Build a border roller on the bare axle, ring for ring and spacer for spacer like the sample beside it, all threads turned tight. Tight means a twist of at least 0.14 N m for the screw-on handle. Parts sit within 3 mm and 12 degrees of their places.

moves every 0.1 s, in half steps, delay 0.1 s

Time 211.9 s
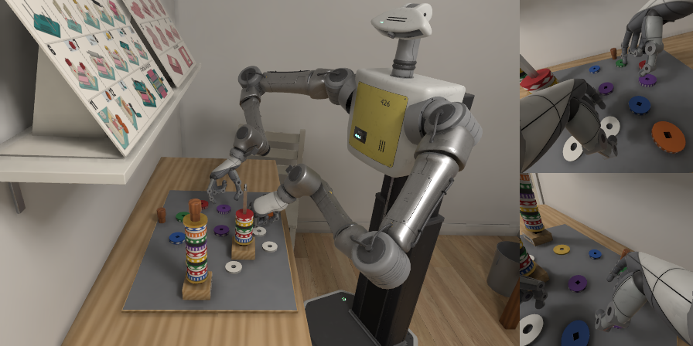C526 R478654520512594467403504476040t513512629i516590631m507547580r489544571e502573625 L509661497494594534596496528039t513487628i516412630m507453580r489457571e576624408

R494538541500522500500
R497526523500514500500
R501516509500508500500
hold
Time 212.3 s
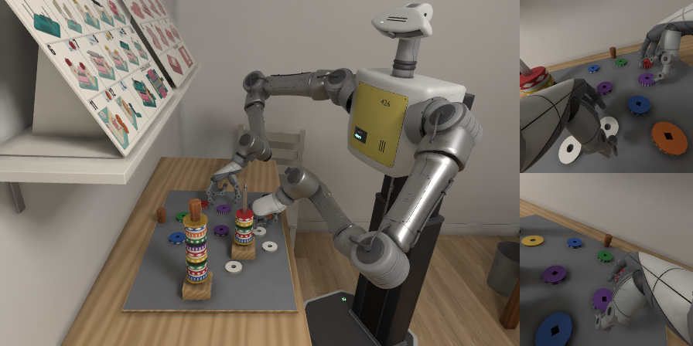C526 R477662528508594466401504489040t513512629i516590631m507547580r489544571e505578628 L508662497494594534596496527039t513487628i516412630m507453580r489457571e576624408

R503500499502502501500
hold
hold
hold
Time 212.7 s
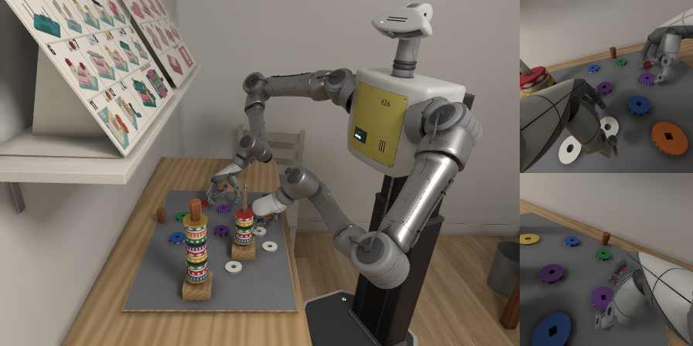C526 R477662528507594467401504491040t513512629i516590631m507547580r489544571e505578628 L508662497494594534596496527039t513487628i516412630m507453580r489457571e576624408

hold
L503498497
R502498496
L503498497
R503496497
hold
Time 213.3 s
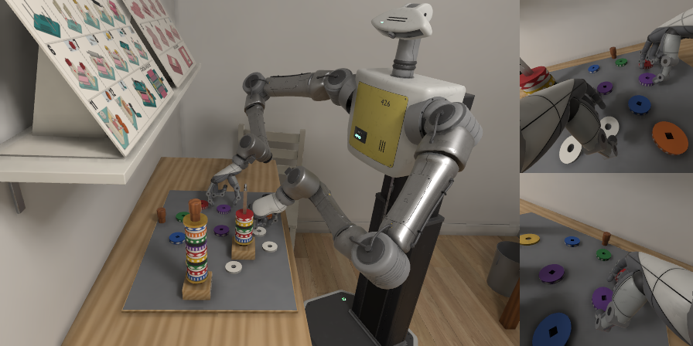C526 R476663528507594467401504491040t513512629i516590631m507547580r489544571e505578627 L508662497494594534596496527039t513487628i516412630m507453580r489457571e576624407

hold
L503516499t501497497i501503497
L503532497t501495495i500505495
L503532497i500504495
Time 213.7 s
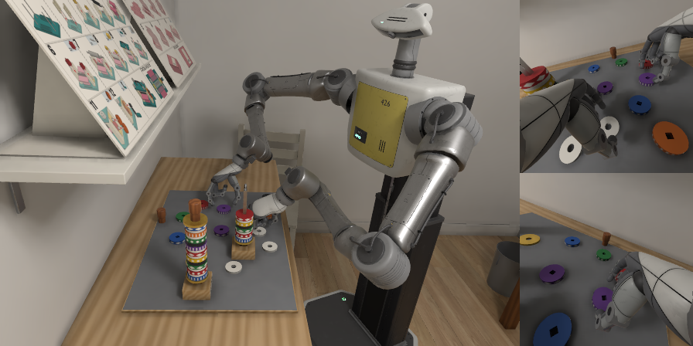C526 R477662528507594467401504491040t513512629i516590631m507547580r489544571e505578627 L508665497494594534596496527036t513485627i516414628m507453580r489457571e578625408

L504522500500500500500t501497497i500504497
L503514499i501504498
L503508499i501504499
L503504499t500498500i500504500
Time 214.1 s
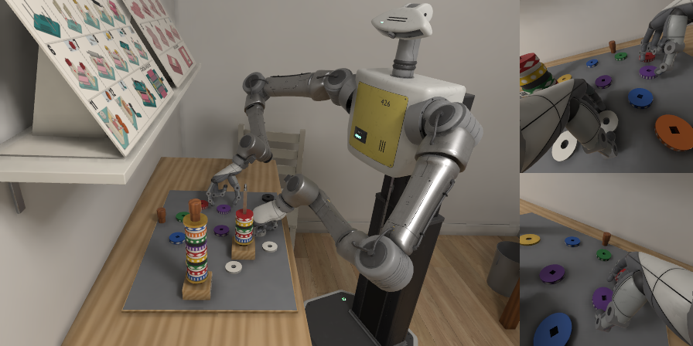C526 R477662528507594467401504491040t513512629i516590631m507547580r489544571e505578627 L508669496494594534596496527030t514482623i517419623m507453580r489457571e579627408

Lt500497499i500505500
Lt501496499
Lt500499500i500501499
Lt500496500i501504498m500500499r500500499
